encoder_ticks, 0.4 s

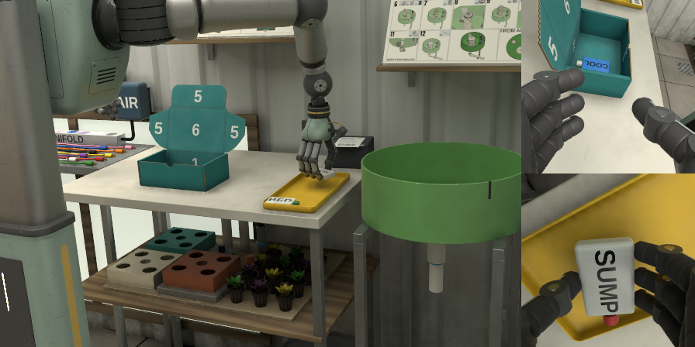R joints 93 45 -124 76 -61 10 -37, 577 -390 869, -1 0 -100, -94 35 1, 40, tips 0 -30 145, 23 28 147, 0 28 147, -23 28 146. L joints 77 67 -92 87 -51 54 127, 516 257 1023, -5 -88 -47, -99 -2 15, 39, tips 0 29 145, 23 -28 147, 0 -28 147, -23 -28 147. Torso joints 799. Base. Camera -1055 -1047 1371, 86 44 -28, 44 -90 -6
3112,2562,643,2909,1358,2162,1622,40,0,-30,145,23,28,147,0,28,147,-23,28,146,2922,2811,1005,3037,1464,2665,3498,39,0,29,145,23,-28,147,0,-28,147,-23,-28,147,799,0,0,2048

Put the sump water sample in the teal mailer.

3166,2589,709,3077,1267,2103,1930,26,0,-17,142,23,20,146,0,21,145,-23,20,145,2919,2809,1003,3033,1466,2665,3495,39,0,29,145,23,-28,147,0,-28,147,-23,-28,147,801,0,0,2048
